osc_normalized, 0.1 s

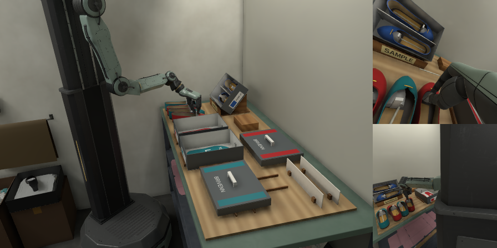R 248 497 78, 10 6 -99, 87 47 11, 0, tips 19 46 149, 22 66 150, 8 53 78, -14 51 69. Base. Camera 1367 -787 767, -62 66 -41, 75 66 -7

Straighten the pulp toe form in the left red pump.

[0.001, -0.004, 0.002, -0.003, 0.029, 0.019, 1.00, 0.000, 0.000, 0.000, 0.000, 0.000, 0.000, 0.000, 0.000, 0.000, 0.000, 0.000, 0.000, 0.000, 0.000, 0.000]
